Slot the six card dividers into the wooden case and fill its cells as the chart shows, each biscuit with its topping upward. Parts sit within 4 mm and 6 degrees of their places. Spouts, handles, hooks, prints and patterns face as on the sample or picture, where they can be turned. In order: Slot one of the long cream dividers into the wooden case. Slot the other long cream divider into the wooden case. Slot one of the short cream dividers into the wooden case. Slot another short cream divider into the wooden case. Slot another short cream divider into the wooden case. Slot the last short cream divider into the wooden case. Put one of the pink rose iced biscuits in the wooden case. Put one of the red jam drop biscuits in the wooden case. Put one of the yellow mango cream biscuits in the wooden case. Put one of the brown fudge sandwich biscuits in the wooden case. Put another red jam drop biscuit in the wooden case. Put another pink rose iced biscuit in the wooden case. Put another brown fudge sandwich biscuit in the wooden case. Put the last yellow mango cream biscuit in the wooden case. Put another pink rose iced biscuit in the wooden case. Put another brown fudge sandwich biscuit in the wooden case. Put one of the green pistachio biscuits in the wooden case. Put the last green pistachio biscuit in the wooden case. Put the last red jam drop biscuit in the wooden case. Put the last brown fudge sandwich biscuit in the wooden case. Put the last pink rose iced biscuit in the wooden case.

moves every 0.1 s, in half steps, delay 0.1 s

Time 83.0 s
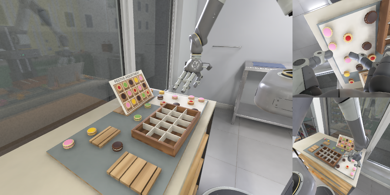C524 R571577463499600499420499440041t500465661i530624657m500529659r470624658e588430405

R522524541501506499500t500500497m500503501r500501499e493524530
R513524524t500501495i500501499
R506518511t500501499i500499500m500496499r500499501
R500508503t500504500i500496503m500489496r500494506
R500502500t500499500i500502498m500499500r500500501
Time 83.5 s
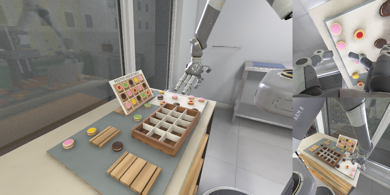C524 R575582469500600499418500442038t500465659i530619662m500527658r470623658e587434411

Rt500501499i500503497m500505502r500502498
Ri500503497
Ri500503497r500502498
Ri500507494r500505496
hold
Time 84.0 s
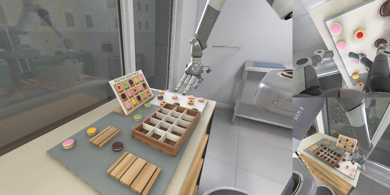C524 R575582469500600500418500442042t500466658i530618663m500531660r470622659e587434411

Ri500508493r500503497
Ri500503497
hold
Ri500501499
R500506500i500503497
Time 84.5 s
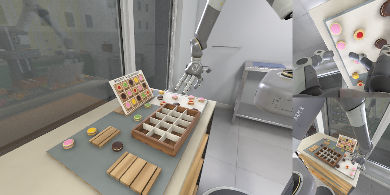C524 R575582469500600500418500442042t500466658i530622660m500532660r470625656e587434411

R501518499501502499500
R501532499
R499542499
R499542501
R500536500
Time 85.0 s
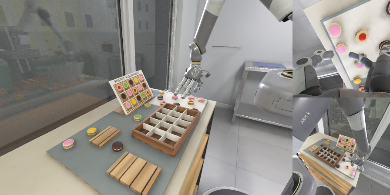C524 R575591469501600500418501443042t500466658i530622659m500532660r470625656e584439416

R501526499
R499520499
R500514500
hold
hold
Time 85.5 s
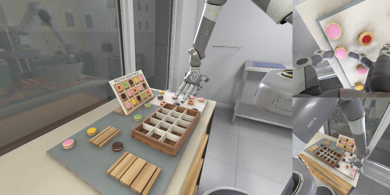C524 R575596469501600500418501443042t500466658i530622659m500532660r470625656e584442419

hold
Rt500506500i500503498m500495500
hold
Rm500495500
Rt500501499i500500499m500498499r500499501
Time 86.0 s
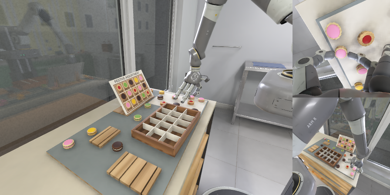C524 R575596469501600500418501443033t500471658i530624657m500527660r470625656e584442419

Rt500501500i500501499m500498500
Rt500500499i500500501m500497499
Rt500502499i500497503m500493498r500494505
Rt500504498i500493506m500491497r500493506
Rt500503498i500490509m500493497r500492506
Rt500504498i500492506r500492506
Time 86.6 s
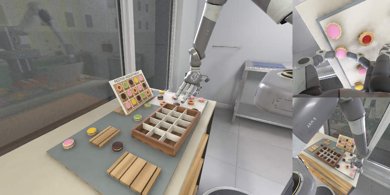C524 R575596469501600500418501443031t500471658i530617664m500525660r470619662e584442419

Ri500495504m500495498r500492506
Rt500503499i500496502r500492505
Ri500498501m500496499r500492505
R500494500t500502499i500500499m500497499r500495503
R500484500i500499500r500499500
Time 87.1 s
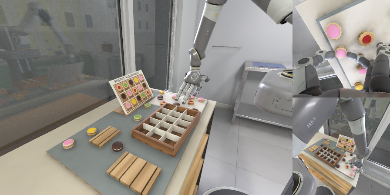C524 R575596469501600500418501443031t500471658i530609669m500525660r470607670e584442418

R497466494i500500499r500503498
R493446487499504501500i500502499m500498499r500505497
R477438472500512500500t500501499i500504498r500506497
R460444447500516500500i500505497r500505497e481460428
R444458426500518500500r500504497e474468424
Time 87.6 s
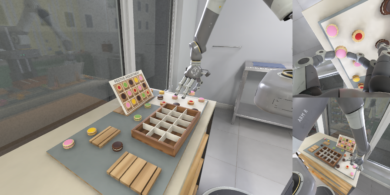C524 R571583465500600500415500448032t500471658i530612667m500526660r470612667e584433406

R437476416499520499500i500503498
R435492415499518499500i500501499
R435500415500518500500
R432500415500518500500
R432498415497518500500
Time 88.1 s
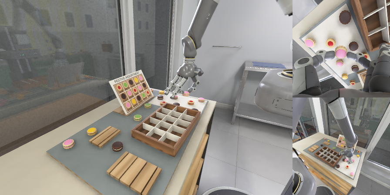C524 R554579442500600501407500464032t500471658i530614665m500526660r470615664e577428389

R430500420497518500500
R427500429500518500500e467508442
R429508450500516500500e463516455
R436520477499512501500e460528481
R456532499499508501500e462532502
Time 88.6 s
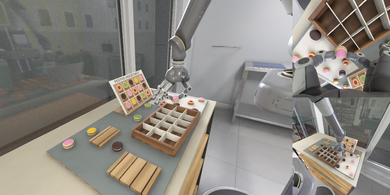C524 R534580423501600500402501480032t500471658i530615665m500526660r470615664e567432376

R479540505e470528516
R496538501
R501528501
R501516501
R500508500
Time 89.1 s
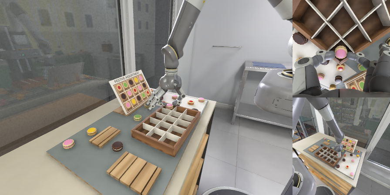C524 R530589424500600500402500482032t500471658i530615665m500526660r470615664e561438380

hold
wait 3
Rt500501500
Rt500501500m500499500
R500498500t500498500m500502500
R500494500t500497500m500503500
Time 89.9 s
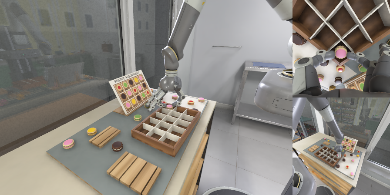C524 R530590424500600500402500482032t500470658i530615665m500526660r470615664e561438380

R501484501t500495500m500506500
R503476506i500505496r500505496
R507468527500502500500i500507494r500507495
R513466552499504499500t500499500i500508494r500507494
R519474580499508499500i500506496r500505496
